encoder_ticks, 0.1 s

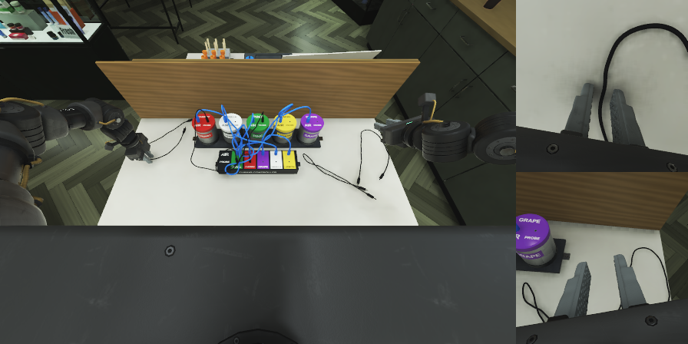R joints 84 81 -102 132 -29 -46 -85, 517 -419 267, 80 0 -60, 19 -95 25, 28. L joints 77 45 -121 60 -50 10 26, 540 511 12, 1 0 -100, 100 7 1, 20. Torso joints 829. Base. Head 0 63. Camera 113 0 705, 46 0 -89, 0 -100 0
3006,2968,890,3546,1720,1519,1084,28,2929,2561,672,2731,1478,2167,2340,20,829,0,0,2048,2048,2763

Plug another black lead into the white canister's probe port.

3006,2968,890,3546,1720,1519,1084,28,2928,2555,670,2723,1473,2174,2338,0,829,0,0,2048,2048,2763
